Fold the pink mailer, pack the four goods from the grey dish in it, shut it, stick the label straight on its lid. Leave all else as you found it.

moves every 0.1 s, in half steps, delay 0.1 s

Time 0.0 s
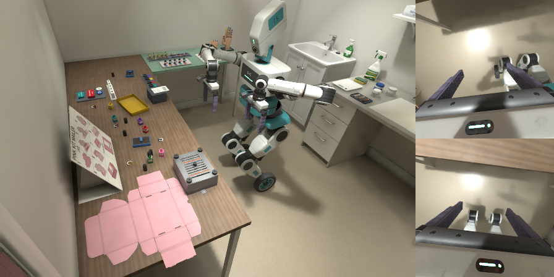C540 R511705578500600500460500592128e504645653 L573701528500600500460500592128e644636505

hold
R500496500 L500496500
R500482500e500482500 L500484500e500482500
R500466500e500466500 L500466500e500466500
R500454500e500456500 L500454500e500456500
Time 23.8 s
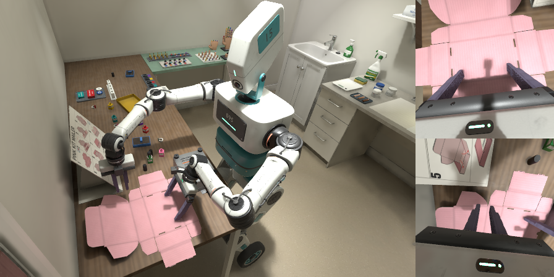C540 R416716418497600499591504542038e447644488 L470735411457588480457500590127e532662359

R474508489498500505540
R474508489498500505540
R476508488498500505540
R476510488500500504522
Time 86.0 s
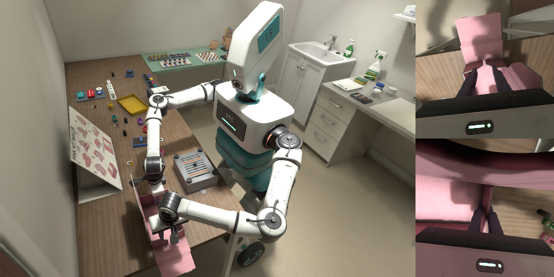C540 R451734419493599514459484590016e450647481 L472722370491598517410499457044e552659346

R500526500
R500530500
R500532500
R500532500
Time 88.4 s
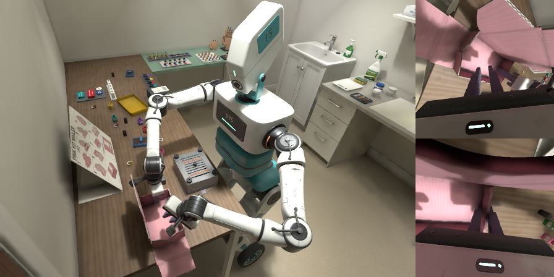C540 R451735419493599514460485590016e450647482 L470715385458582539423445533022e571665342

L497504519497526525500
L497506519495526526494
L497506519496526527500
L497504520496526527496
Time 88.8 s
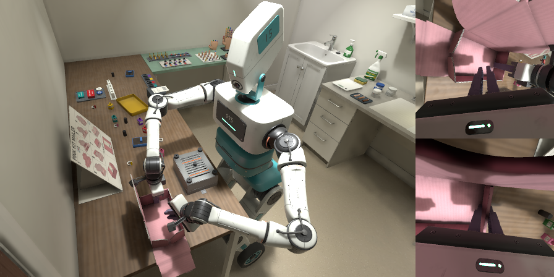C540 R451735419493599514460485590016e450647482 L470716390451575545444433549011e575666342

L495504521495524526500
L497504525495524526495
L496504527496524527500
L496502527496524527500
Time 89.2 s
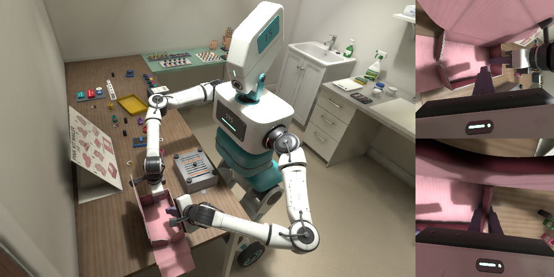C540 R451735419493599514460485590016e450647482 L469716395446566552469427560000e579670343

L494500535494524528500
L493498542494524528500
L490494551496522527500
L489492558495520526500
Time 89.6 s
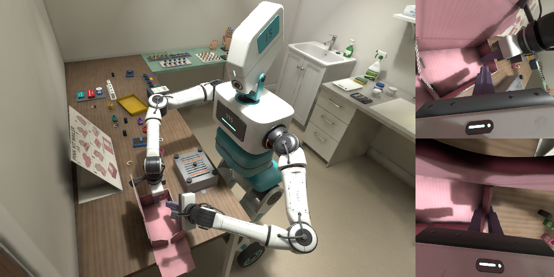C540 R451735419493599514460485590016e450647482 L468716403443556560496426567000e579674345

L483496561497514519500
L480500558499508509500
L477504556500502504500
L476504553
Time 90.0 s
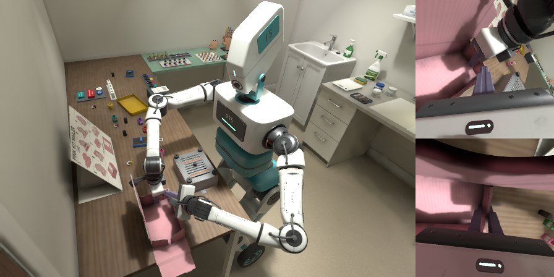C540 R451735419493599514460485590016e450647482 L464715416442551564511427568000e575679347

L483510539
R504522509 L489516522
R504524509 L496524506
L500528496
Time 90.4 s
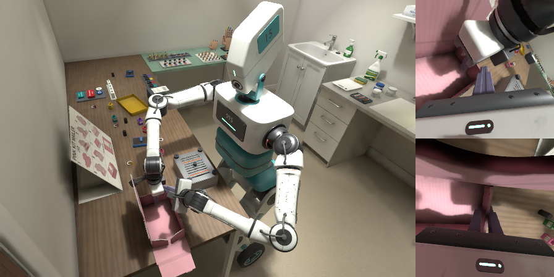C540 R451735419493599514460485590016e450647482 L461717424441550564512428568000e569682350

R504526509 L501540491
R504528509 L504552488
L505562485
L506572487494500491500
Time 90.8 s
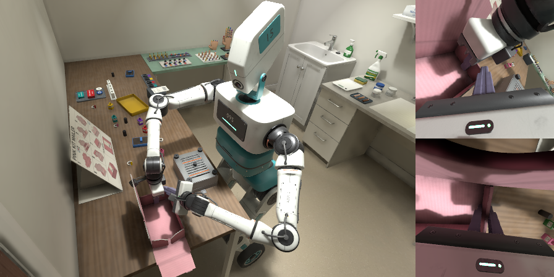C540 R451735419493599513460485590017e450648482 L461718422440547565514427566000e570684350

L501556497
hold
L501540502
hold
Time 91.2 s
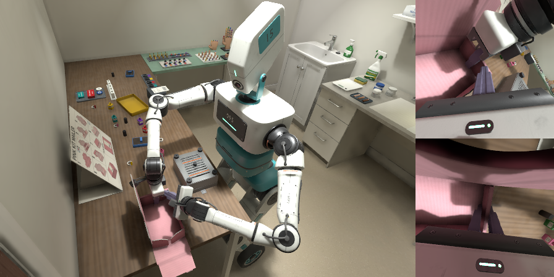C540 R451736420493599513459485590017e450648482 L461723420440548564513427567000e572685351

R503518507 L503524507
R502514506 L508502503
R500506504 L512480493
R497502503 L519462473
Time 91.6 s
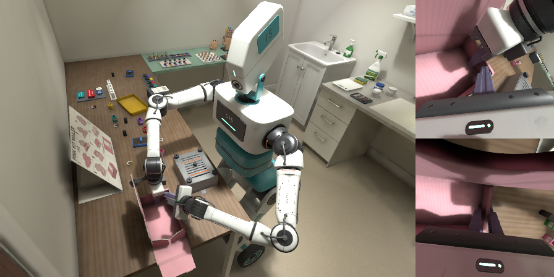C540 R451736420493599513460485590016e449648482 L462724420442552562510429569000e570684350

R496498501510500503512 L521454451503500501500e534464478
R498500501507502502500 L524466426498496494500
R501502502504502499500 L527480405490494487500
R501502502497500497500 L524494402484492481500
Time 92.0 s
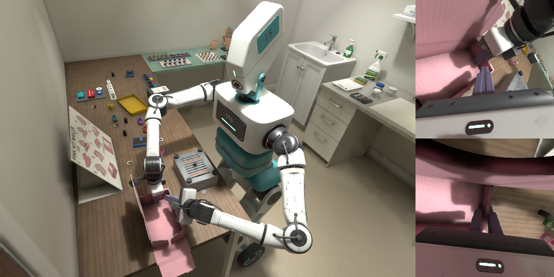C540 R451735419494599513459485590018e450647482 L467716407442554561507429570000e577677346

R501496497487500494500 L518500409482490477500
R503492497482500492500 L515502429482490477500
R503494497482500492471 L513500445482490477500
R501498497490500496500 L512498454482492477500
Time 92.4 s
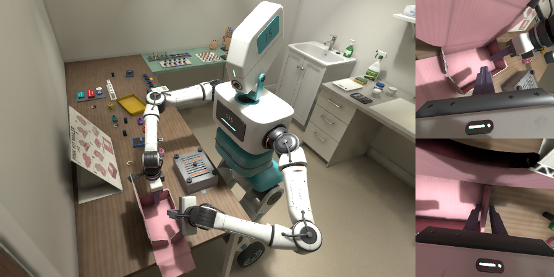C540 R451734419499600501459498591028e446647491 L472715388450572547489440580000e579667342

L510496460482494477500
L510496460482494477500
L510496460482492477500
L509500462482492477500
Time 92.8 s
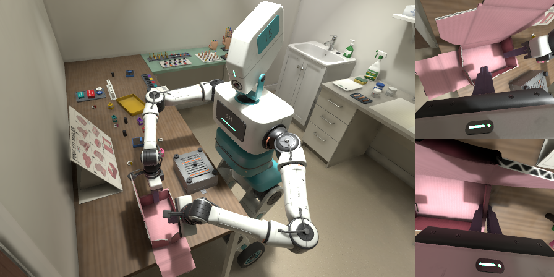C540 R451734419500600500459500591009e445647491 L474714380460584536477453585000e575664341

R499500503 L509504464480494478500
R494502513 L508510465480496478500
R490502523 L506514465482496477500
R483500539 L505520470482494477500
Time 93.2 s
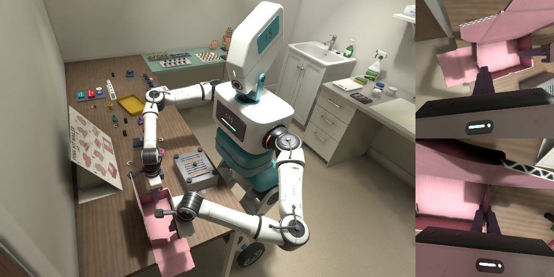C540 R450734420500600500459500591009e445647493 L476715372474594522466470589000e567660342

R477500550 L504526473480496478500
R476500553 L503532475480498478500
R476500553 L501536476481498480500
R476500553 L502544478484498481500
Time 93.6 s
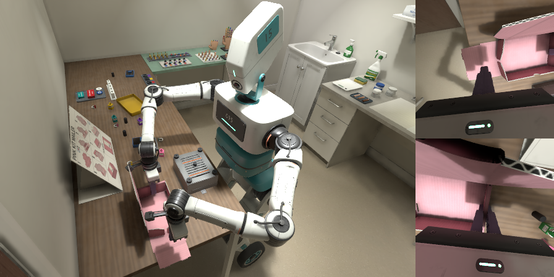C540 R445734431500600500459500591009e442647502 L476721366491599508460489591000e557659344

R478500552 L505548479487498484500
R479500545 L505546481493500492500
R484500535 L505538485497500499500
R491500521 L503522492
